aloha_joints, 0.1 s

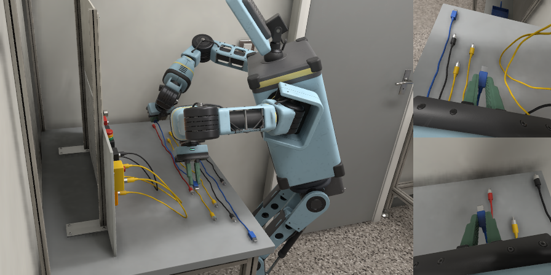R joints 124 15 -122 94 -109 90 -42, 558 -180 82, 35 -55 -76, -85 -53 -1, 15. L joints 124 42 -121 126 -88 105 13, 331 308 83, -23 60 -77, 93 36 0, 15. Torso joints 445. Base. Camera 253 1518 848, 4 -90 -44, -99 -7 7
[2.163, 0.740, -2.113, 2.198, -1.530, 1.832, 0.229, 0.13, 2.167, 0.270, -2.129, 1.643, -1.899, 1.566, -0.727, 0.13, 0.445, 0.000, 0.000, 0.000]

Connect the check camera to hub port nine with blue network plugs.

[2.281, 0.682, -2.126, 2.239, -1.487, 1.835, 0.131, 0.00, 2.242, 0.304, -2.111, 1.761, -1.911, 1.562, -0.787, 0.00, 0.445, 0.000, 0.000, 0.000]
